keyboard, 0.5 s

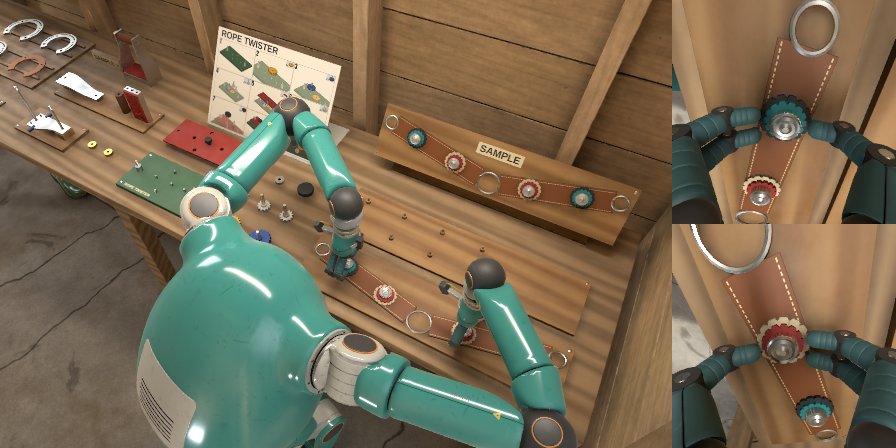R 258 1070 503, 0 100 -1, 60 0 80, 42, tips 0 -31 130, 12 29 131, -12 29 131. L -7 1070 686, -2 100 -1, 49 2 87, 42, tips 0 31 129, 12 -29 130, -12 -29 131. Base. Camera 1949, -2 80 61, 100 3 0

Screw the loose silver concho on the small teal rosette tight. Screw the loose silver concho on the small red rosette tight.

R> q36 j1 x20 thumb 0 5 0 index 0 -7 0 middle 0 -9 -1 L> d1 s1 i1 q36 x23 thumb 0 -4 0 index 0 14 0 middle 0 14 -1
